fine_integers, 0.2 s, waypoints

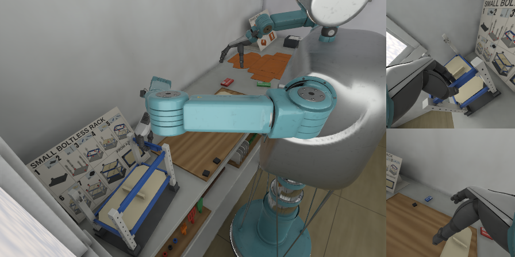R 412 -301 354, 8 39 -92, 99 -15 2, 96, tips 15 -12 123, 21 106 124, 4 106 125. L 519 280 258, 6 0 -100, 3 -100 0, 10, tips 14 -33 124, 21 -59 126, 4 -59 125. Base. Camera 54 698 835, 40 -65 -65, -88 -48 -6
41151,-30098,35366,-21594,-18600,-4659,9600,1506,-1203,12308,2120,10563,12425,406,10632,12533,51855,28040,25845,31392,454,887,1033,1450,-3336,12423,2070,-5869,12581,420,-5869,12500,0,0,0

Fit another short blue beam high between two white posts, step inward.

41152,-30112,35385,-21595,-18603,-4662,9600,1500,-1198,12309,2123,10560,12426,403,10630,12534,51859,28027,25593,31396,453,898,0,1499,-4487,12058,2105,-5219,12318,443,-5393,12279,2,1,1
